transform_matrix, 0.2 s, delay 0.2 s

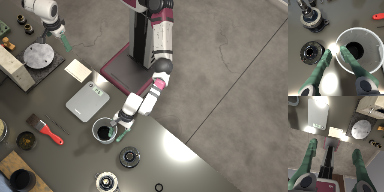R 527 18 1248, 0 0 -100, 0 -100 0, 100. L 635 425 1000, 64 5 -77, 16 -98 8, 25. Camera 849 693 2321, -32 -21 -92, -65 76 5
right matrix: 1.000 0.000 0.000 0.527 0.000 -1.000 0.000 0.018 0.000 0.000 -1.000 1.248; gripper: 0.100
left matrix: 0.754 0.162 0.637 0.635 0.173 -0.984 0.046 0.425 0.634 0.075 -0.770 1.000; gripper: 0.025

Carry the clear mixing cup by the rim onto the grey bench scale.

right matrix: 1.000 0.000 0.000 0.527 0.000 -1.000 0.000 0.018 0.000 0.000 -1.000 1.249
left matrix: 0.754 0.163 0.637 0.635 0.173 -0.984 0.046 0.425 0.634 0.075 -0.770 1.001; gripper: 0.006
